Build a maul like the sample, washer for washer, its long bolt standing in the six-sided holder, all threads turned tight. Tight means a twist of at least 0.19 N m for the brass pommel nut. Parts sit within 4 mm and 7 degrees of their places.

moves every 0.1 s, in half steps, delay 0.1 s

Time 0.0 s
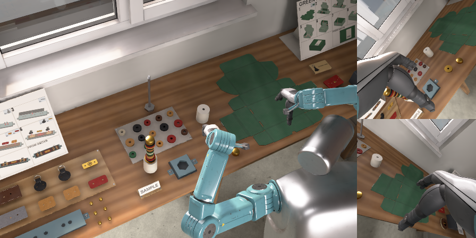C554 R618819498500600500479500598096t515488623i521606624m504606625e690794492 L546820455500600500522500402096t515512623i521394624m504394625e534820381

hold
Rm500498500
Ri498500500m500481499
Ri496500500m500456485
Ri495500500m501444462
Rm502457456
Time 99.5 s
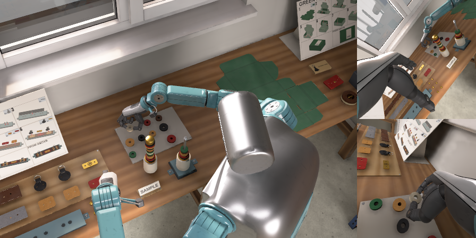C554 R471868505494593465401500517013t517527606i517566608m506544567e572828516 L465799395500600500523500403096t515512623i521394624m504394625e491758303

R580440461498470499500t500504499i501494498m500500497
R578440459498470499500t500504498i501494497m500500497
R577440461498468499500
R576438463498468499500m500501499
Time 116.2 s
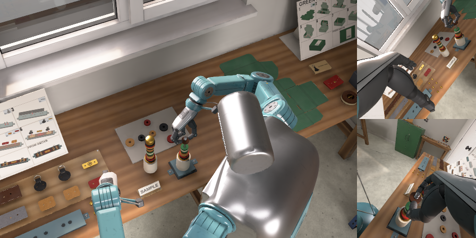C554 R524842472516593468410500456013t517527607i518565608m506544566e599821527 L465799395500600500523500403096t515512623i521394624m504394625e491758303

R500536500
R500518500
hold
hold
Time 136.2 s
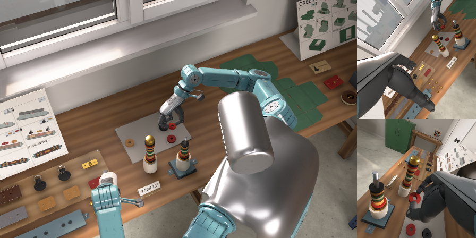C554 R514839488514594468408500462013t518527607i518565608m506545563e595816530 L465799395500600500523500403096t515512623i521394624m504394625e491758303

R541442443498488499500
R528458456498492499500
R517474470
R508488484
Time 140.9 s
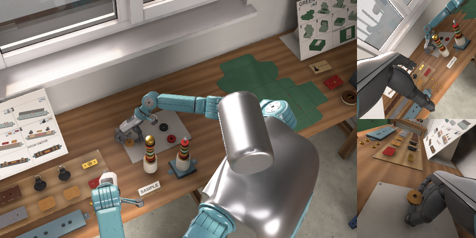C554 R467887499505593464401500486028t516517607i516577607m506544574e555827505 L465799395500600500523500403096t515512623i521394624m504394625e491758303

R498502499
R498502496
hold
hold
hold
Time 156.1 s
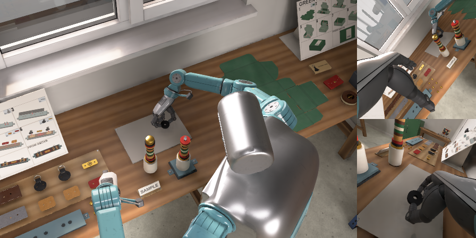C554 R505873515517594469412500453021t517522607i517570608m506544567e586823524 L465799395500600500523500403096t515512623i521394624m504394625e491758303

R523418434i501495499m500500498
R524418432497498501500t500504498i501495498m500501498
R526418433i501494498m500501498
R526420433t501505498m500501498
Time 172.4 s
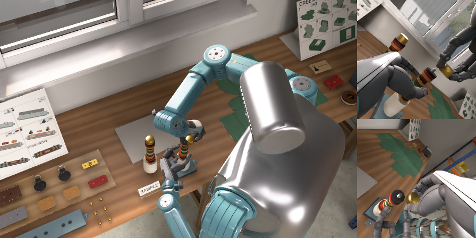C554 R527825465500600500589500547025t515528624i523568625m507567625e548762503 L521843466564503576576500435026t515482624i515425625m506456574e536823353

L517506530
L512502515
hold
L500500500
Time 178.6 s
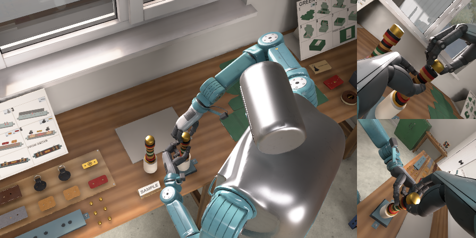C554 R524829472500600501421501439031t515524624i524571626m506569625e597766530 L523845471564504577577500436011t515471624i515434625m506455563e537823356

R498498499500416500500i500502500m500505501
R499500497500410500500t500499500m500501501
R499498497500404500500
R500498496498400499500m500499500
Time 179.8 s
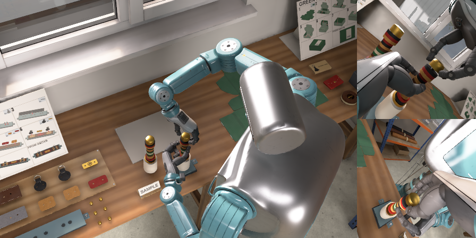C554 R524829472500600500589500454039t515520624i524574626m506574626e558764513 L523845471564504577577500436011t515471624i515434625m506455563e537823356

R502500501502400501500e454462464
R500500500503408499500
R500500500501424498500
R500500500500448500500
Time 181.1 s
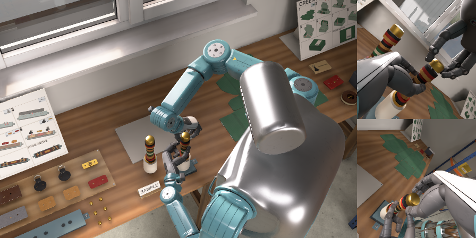C554 R524829472500600501588500547035t515522624i524571626m506571626e547756504 L523845471564504577577500436011t515471624i515434625m506455563e537823356

Rt500504500i500495500m500495500
Rt500503499i500496499m500498499
Rt501516496i499491497m500492497
Rt503528490i498486495m499487494
Rt503533488i498484495m499485494
R500500500500514500500i498484495
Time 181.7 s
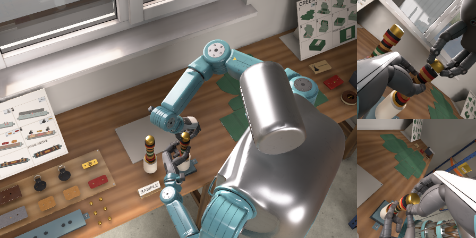C554 R524829472500600501588500547026t515526624i524566625m506566625e547756504 L523845471564504577577500436011t515471624i515434625m506455563e537823356

R500498500500544500500i497483494m500485493
R500500500500574500500t504531488m500485494
R500500500499596502500t504529490i497484495m500486495e528514530
R498500499499608502500t504526492i497486496m500488496
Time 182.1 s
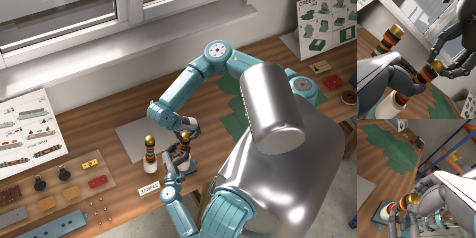C554 R524829472500600501598500519024t514527624i524566625m506565625e549758506 L523845471564504577577500436011t515471624i515434625m506455563e537823356

R498500499499614502500t503518495i498489497m500492497
R498500499500614500500t503515496i498491498m501494498e560510550
R497500501500614500500t503514497i498491498
R497500501499614502500t503512497i498492498m500495498e580502553
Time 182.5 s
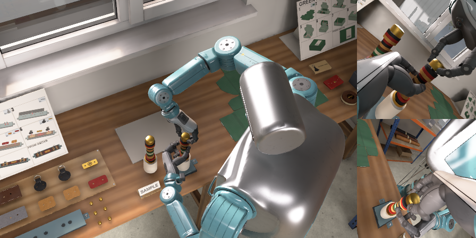C554 R523829472500600501575501434025t515526624i525567626m506566625e563761518 L523845471564504577577500436011t515471624i515434625m506455563e537823356

R499500502499614502500t503515496i498491497m500494497
R501502503499614502500t503519495i498489497m500492497e591494546
R498502503500614500500t503523492i498487496m500490496
R498500503500606500500t503528490i497484495m500488495
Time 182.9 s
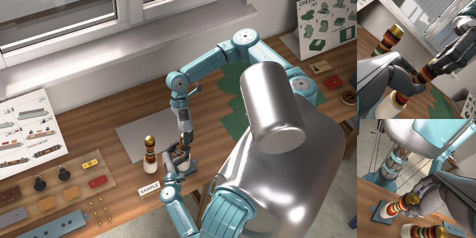C554 R523829472500600501501501400025t515526624i525566625m506565625e582760528 L523845471564504577577500436011t515471624i515434625m506455563e537823356

R499500502499594502500e560478521
R502500501499584502500t504528490m499487495
R500500500499578502500e545510507
R501500498500578500500t504526490m500488495e548548500
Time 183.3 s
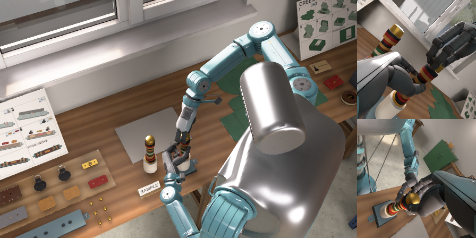C554 R523829472500600501439501421024t515527624i525566625m506565625e593758531 L523845471564504577577500436011t515471624i515434625m506455563e537823356

R500500500500580500500t503523493i497486496m500490496e545570493
R498500503499576502500t503522493e535572486
R498500503499566502500
R498500503500546500500t503522493i498487496m500491497
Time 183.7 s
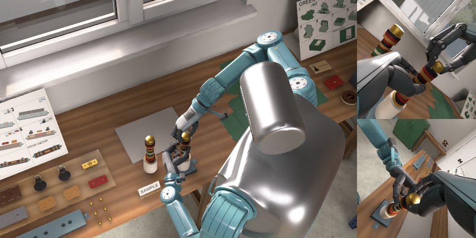C554 R523829472500600500407500464025t515526624i524567625m505565625e600772529 L523845471564504577577500436011t515471624i515434625m506455563e537823356

R497500501502522501500t503514496i498490497m501495498
hold
R500500500500500500500
Rt503518495i498489497m500493497
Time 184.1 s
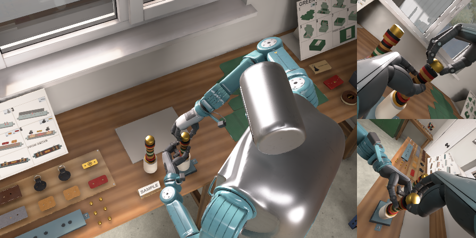C554 R523829472500600501402500478026t515526624i524567625m506565625e599773528 L523845471564504577577500436011t515471624i515434625m506455563e537823356

Rt503521494i498488497m500492497
R499500502500498500500t501510498i499494499m500496499
R499500502500494500500t500499500i500501500m500501500
R500500500500478500500
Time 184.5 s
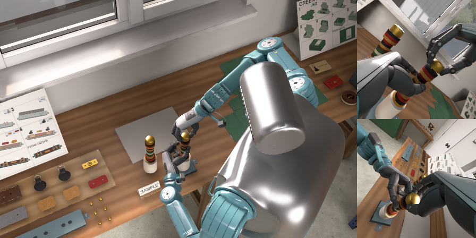C554 R523829472500600500403500477026t516525624i524567626m506565625e600773528 L523845471564504577577500436011t515471624i515434625m506455563e537823356

R500500500500460500500t500498500i500502500m500502500
R501500498501440498500t499498500i500502500m500502500
R498500499501426498500t499497500i500503500m500504500
R496500500500418500500t499496500i500505500m500506500
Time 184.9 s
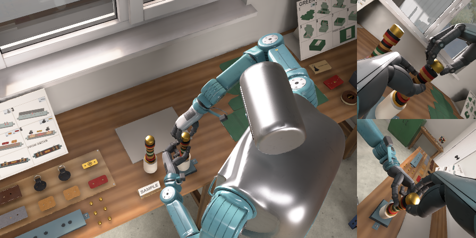C554 R524829472501600501416501446031t516522624i524569626m506568625e598767530 L523845471564504577577500436011t515471624i515434625m506455563e537823356

R498500499499416502500t500497500
R501498498498414499500t500499500
R502500497498408499500
R499500497500402500500e430506479
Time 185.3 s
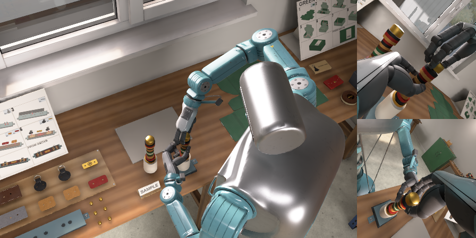C554 R523829472500600501462501407039t515520624i524574626m506573625e588765529 L523845471564504577577500436011t515471624i515434625m506455563e537823356

R500500496500400500500
R500498496500398500500
R501500498500398500500e416498461
R501500498501398498500
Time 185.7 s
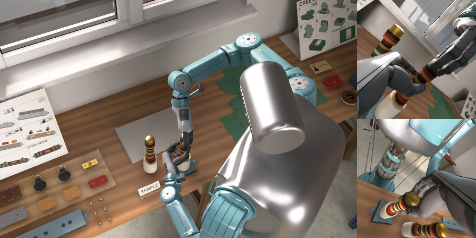C554 R523829472500600500534500406039t515520624i524574626m506573625e572766522 L523845471564504577577500436011t515471624i515434625m506455563e537823356

R501500498503400499500e422486455
R503500499503400499500e429482455
R502500501500398500500
R502500501500398500500e447484457
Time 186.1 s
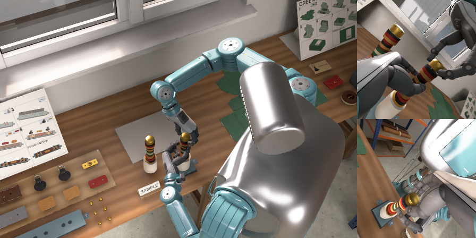C554 R524829472500600500588500453039t515520624i524574626m506573625e557764512 L523845471564504577577500436011t515471624i515434625m506455563e537823356

R500502500500400500500e452470460
R500500500502400501500e459462464
R502500501503414499500
R502500501501432498500
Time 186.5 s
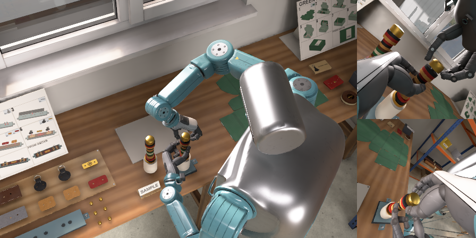C554 R524829472499600500597500524039t515520624i524574626m506573625e549758505 L523845471564504577577500436011t515471624i515434625m506455563e537823356

R500500500500460500500
R500500500500484500500
R500500500500498500500
hold
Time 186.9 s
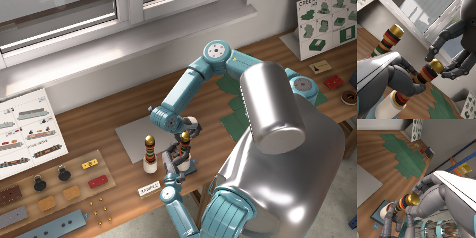C554 R524829472500600501588500547039t515520624i524574626m506573625e548757504 L523845471564504577577500436011t515471624i515434625m506455563e537823356

Rt500502500i499497500m500499500
Rt500505500i499494500m500495500
Ri500494500
Rt500504500i500494499m500495500
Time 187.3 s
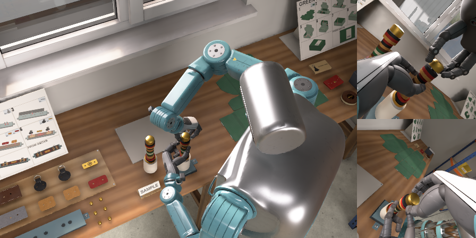C554 R524829472500600500588500547032t515523624i524569626m506570625e548757504 L523845471564504577577500436011t515471624i515434625m506455563e537823356

Rt500499500i500495499m500495500
Rt500502500i500497500m500499500
Rt501514497i499493498m500495498
Rt502525493i498489497m500492496
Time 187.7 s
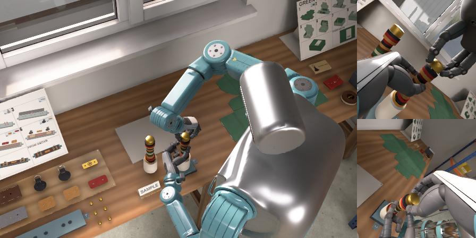C554 R524829472500600500588500547028t515524624i524566626m506567625e548757504 L523845471564504577577500436011t515471624i515434625m506455563e537823356

R500500500500502500500t503530490i498486495m500488495
R500500500500524500500i498486495
R500500500500556500500t502529490i498484495m499487495e510506511
R500500500500584500500t503528490
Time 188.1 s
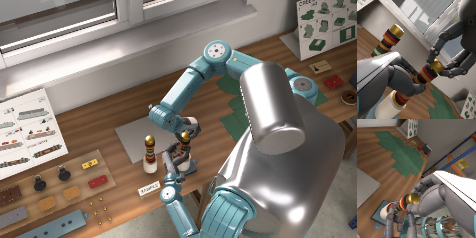C554 R524829472500600501593500536025t515526624i524566625m507566624e548758504 L523845471564504577577500436011t515471624i515434625m506455563e537823356

R498500499499602502500t503522493i498488497m499490497
R498500499499612502500e544514542
R498500499500614500500
R498502499500614500500t503521494i498489497m500491497e562506551
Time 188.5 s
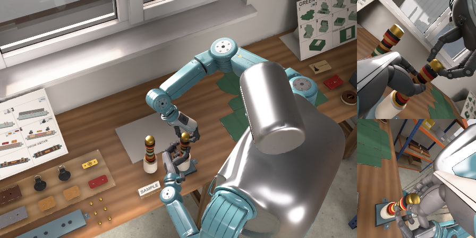C554 R524829472500600501588501453025t515526624i524566625m506566625e557761513 L523845471564504577577500436011t515471624i515434625m506455563e537823356

R497502501499614502500t502520494
R499500502499614502500
R499502502499614502500t503523493i498488496m500490496e591498551
R499502502500614500500t503525492i498486496m499489496
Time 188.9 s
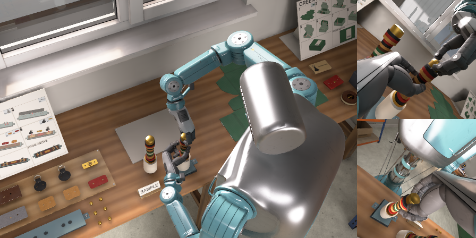C554 R523829472500600501524501403025t515526624i524566625m506566625e574761524 L523845471564504577577500436011t515471624i515434625m506455563e537823356

R499502502500612500500t503526491m499488495
R498502503499602502500e573480527
R500502504501590503500
R499502502500580500500e545492512
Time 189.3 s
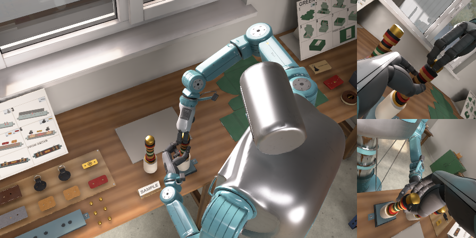C554 R523829472500600501452501412025t515526624i524565625m506566625e589757530 L523845471564504577577500436011t515471624i515434625m506455563e537823356

R501502498498578499500e543526504
R501502498500578500500e547558497
R499502502501578503500t504525492m500489496e542574489
R498500503501572503500e530570483
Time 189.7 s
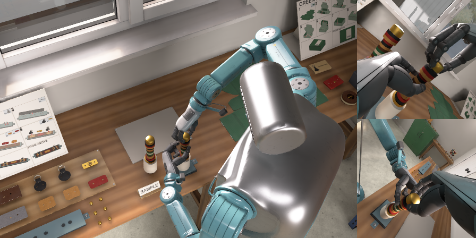C554 R524829472500600501413500451025t515526624i524565625m506566625e598767530 L523845471564504577577500436011t515471624i515434625m506455563e537823356

R498500503500562500500
R498500503500538500500t503523492i498488496m500490496
Rt503516496i498491498m500493498
Rt503515496i498492498m500494498
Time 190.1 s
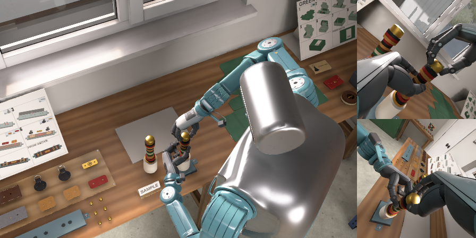C554 R523829472500600500402500478025t515526624i525565625m507566625e600774528 L523845471564504577577500436011t515471624i515434625m506455563e537823356

hold
Rt502512497i499493498m499495498
R500500500500496500500t500504499i500497499m500498499
R500502500500488500500t499500500i500501500m500501500
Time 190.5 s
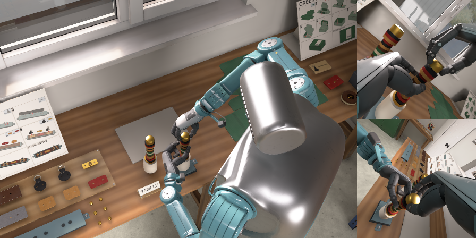C554 R523829472500600500403500477026t516525624i525566626m506566625e600773528 L523845471564504577577500436011t515471624i515434625m506455563e537823356

R500502500500472500500t500499500
R498502499501452498500t499499500i500502500m500502500
R498500499501432498500t500498500i500502500m500503500e483456513
R498498499500422500500t499495500i500507500m500506500
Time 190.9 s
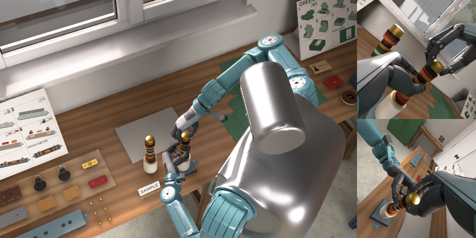C554 R523830472501600501415501447031t516523624i525568626m507568625e598768530 L523845471564504577577500436011t515471624i515434625m506455563e537823356

R498498499500418500500
R498500499498416499500t500498500
R498500499498412499500
R499500497498406499500t500501500i499500499m500501500
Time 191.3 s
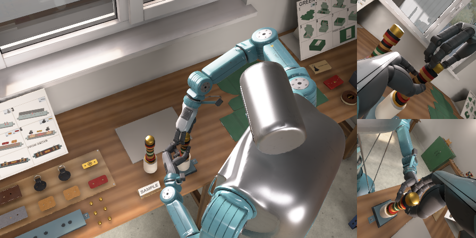C554 R523830472500600501461501408040t515519624i524574626m507573625e590764529 L523845471564504577577500436011t515471624i515434625m506455563e537823356

R500500496500400500500
R502500497500398500500
R502498497500398500500e418500465
R501498498500398500500
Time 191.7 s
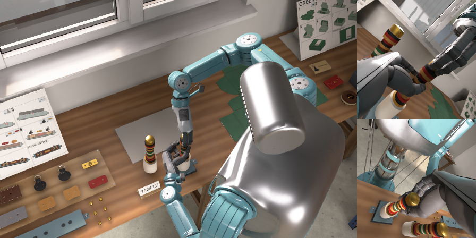C554 R523829472500600500532500405039t515520624i524574625m507574625e574766523 L523845471564504577577500436011t515471624i515434625m506455563e537823356

R501500498501398498500
R501502498501400498500e425484454
R502502501502400501500
R502500501502400501500e442480456
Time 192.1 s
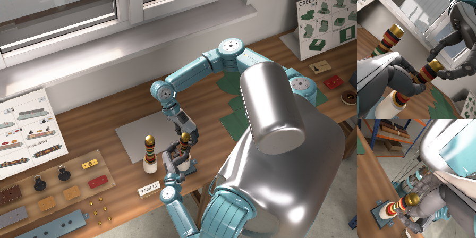C554 R524829472500600500587500451039t515520624i523574625m507574625e559764514 L523845471564504577577500436011t515471624i515434625m506455563e537823356

R502500501502398501500
R500500500500398500500e454468461
R500500500501404498500e463460469
R502500501503422499500
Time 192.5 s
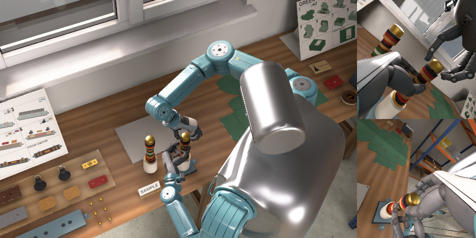C554 R524829472500600500598500522039t515520624i523574625m507574625e549758506 L523845471564504577577500436011t515471624i515434625m506455563e537823356

R502500501500444500500
R502500501500470500500
R500500500
hold
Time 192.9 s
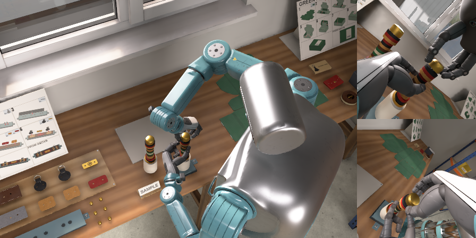C554 R524829472500600501588500547039t515520624i523574625m507574625e548757504 L523845471564504577577500436011t515471624i515434625m506455563e537823356

hold
Rt500504500i500498500m500497500
Rt500505500i500492500m500491500
Rt500505500i500490500m500496500
Rt500504500i500497500m500495500
